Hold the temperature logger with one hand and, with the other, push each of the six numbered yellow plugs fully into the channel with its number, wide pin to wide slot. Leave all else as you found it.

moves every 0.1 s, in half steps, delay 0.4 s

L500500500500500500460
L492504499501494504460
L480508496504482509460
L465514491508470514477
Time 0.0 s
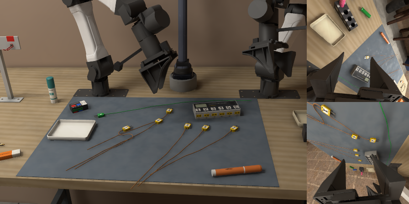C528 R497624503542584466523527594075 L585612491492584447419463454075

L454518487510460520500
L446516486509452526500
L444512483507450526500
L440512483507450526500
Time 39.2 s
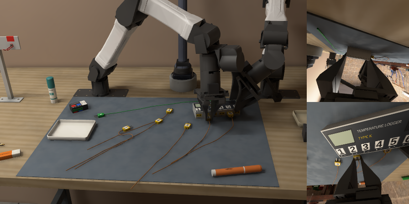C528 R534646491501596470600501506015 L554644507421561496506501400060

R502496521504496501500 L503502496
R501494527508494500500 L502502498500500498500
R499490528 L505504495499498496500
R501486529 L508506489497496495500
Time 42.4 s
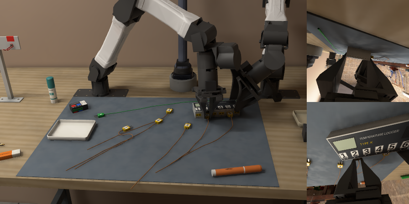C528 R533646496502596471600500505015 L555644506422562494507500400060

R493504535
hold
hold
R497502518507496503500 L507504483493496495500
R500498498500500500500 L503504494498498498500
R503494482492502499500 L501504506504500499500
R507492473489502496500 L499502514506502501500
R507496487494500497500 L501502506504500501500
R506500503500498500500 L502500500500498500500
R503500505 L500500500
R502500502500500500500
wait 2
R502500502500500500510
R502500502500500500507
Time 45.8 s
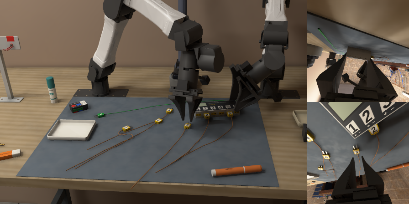C528 R517642484484592464592500460022 L554644507421561496506501400060

hold
R496520499496502501508
R498536502495502503500
R496536499
R500528498
hold
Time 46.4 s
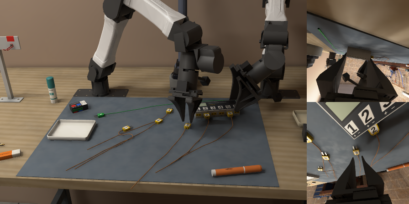C528 R517644484484592463592500460030 L554644507421561496506501400060

R498518502
hold
hold
hold
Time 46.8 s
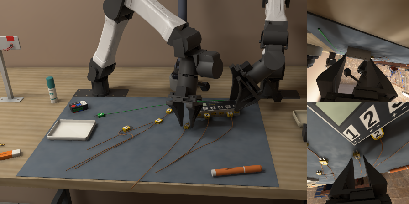C528 R516647484484591462591499459030 L554644507421561496506501400060

hold
hold
R496514501502500500500
R496510499504500499500
R498504502507498497500
R496500497509500496500
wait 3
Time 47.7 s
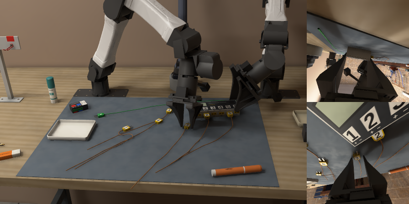C528 R516647484485592463591499459030 L554644507421561496506501400060

hold
hold
R498498498500500498470
hold
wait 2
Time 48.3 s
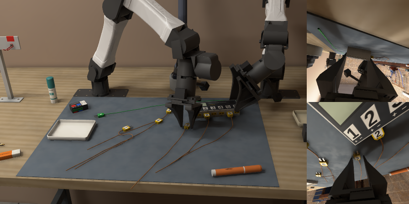C528 R516647484486593466591498459030 L554644507421561496506501400060

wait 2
R500470500502498500500
R506444501502494500500
R536434503500478498500
R568444505499462496500
R587466512500454498500
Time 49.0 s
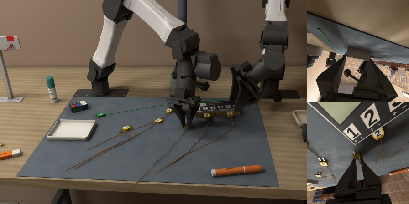C528 R516647484486593466591498459015 L554644507421561496506501400060

R584496518504454503500
R573520522507456505500
R559530523507462505500
R538538524506476503500
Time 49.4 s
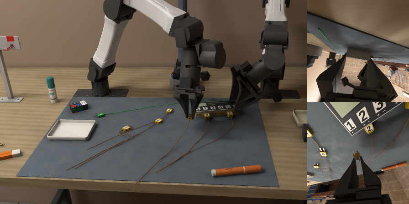C528 R524636484493593463597497475015 L554644507421561496506501400060

R522544523504486501500
R515544519
R505542517
R501532514
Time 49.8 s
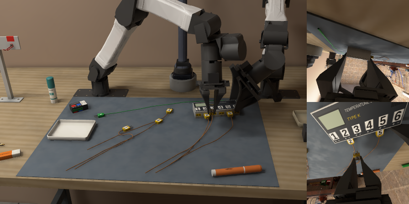C528 R537639487500593464600500501015 L554644507421561496506501400060

hold
hold
hold
hold
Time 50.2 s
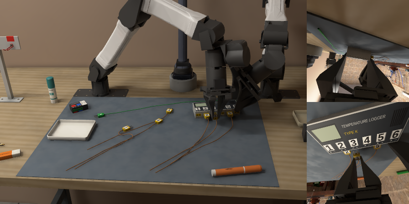C528 R539644489502593464600500505015 L554644507421561496506501400060

R504510509504498499500
R504508509
R504504509505496497500
R504502509507496497500
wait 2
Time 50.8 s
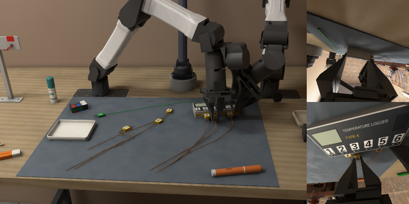C528 R539645490502594465600499505015 L554644507421561496506501400060

hold
hold
hold
hold
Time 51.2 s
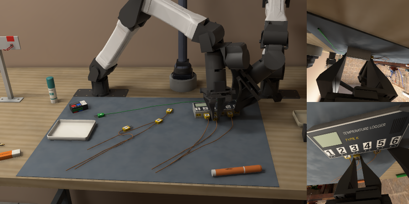C528 R539645490504594467600498505015 L554644507421561496506501400060

R502500502500500500500
R500500500500502498500
R500500498
R505500507 L500500500
R508500512500498500500
R503506519504498501500 L500500500500500500500
R499512526507498503500 L500500498
R497516526509498506500 L503500494498498498500
R495518528511496506500 L504502491496496497500
R494522531 L509504485495496495500
R494524533513496508500 L510506481493494493500
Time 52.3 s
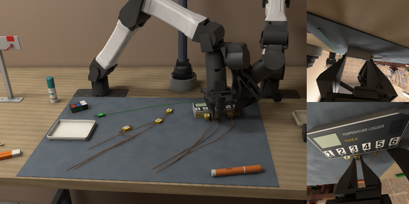C528 R540645492504594467600498506015 L554644507421561496506502400060

hold
hold
L510506481
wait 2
R492518533511498506500 L513508484496494491500
R493512535509498504500 L514514488498494489500
R493506537507500503500 L518516493500492488500
R492504541 L520518494
R487508561515494505500 L524518480495490485500
R481514588529490510500 L528516460485486481500
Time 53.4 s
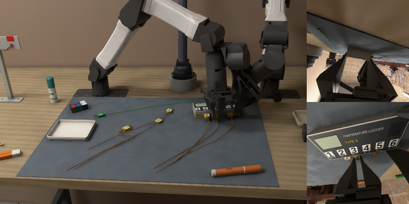C528 R540645492504595468600498506015 L554644507421561496506502400060

R470518629542488516500 L536508427472478476500
R455518671557488523500 L547500389455470471500
R442518711572484530500 L560490353439460466500
R429516745587480537500 L570478324428452462500
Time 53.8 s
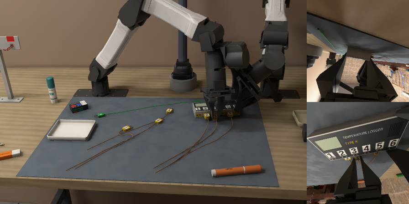C528 R540645493504594466600497505015 L555644507421562496506501400060

R426518751589474537500 L573474318426450462500
R426518749587468537500 L571472318424450461500
hold
R425520744588472539500
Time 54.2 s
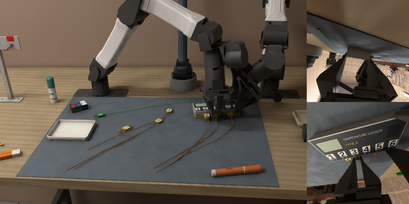C528 R539645495504594467600497503015 L555644506422562494507500400060

R425518736591480538500
R429518727591486538500 L568476326428454462500
R448520679572486530500 L551484361442464471500
R468520626549486519500 L533490400457476480500
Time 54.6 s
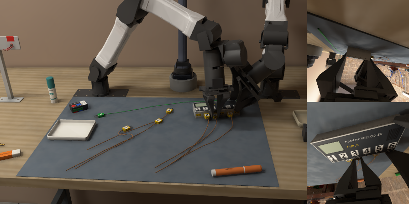C528 R540645497505594465600497506015 L555644506422562494507500400060

R481514580532490512500 L520496439474486487500
R492510543517494507500 L510500467487492493500
R495508538515494505500 L509500473489494494500
R493508539
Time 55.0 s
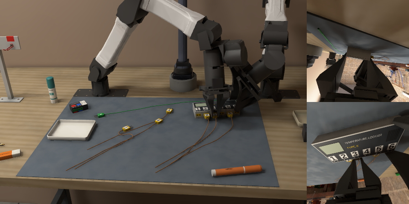C528 R540645495504593464600497504015 L554644507421561496506501400060

L511500472
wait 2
R498504520507496503500 L507502483495496495500
R502498500500500500500 L505502495498498498500
R503494484494502499500 L503502505502500498500
R505490472491504496500 L501502514506502501500
R506494489494500499500 L503500507504500501500
R503498505500498500500 L502500500500500500500
R501498504502498500500 L500500498
hold
L500498498498500500500
hold
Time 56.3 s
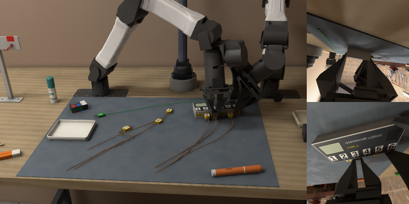C528 R540645494504593463600497504015 L554644507421561496506501400060

L503500496
R501498504
hold
R499500504502500500510
R499500504502500500507
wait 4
R499494504
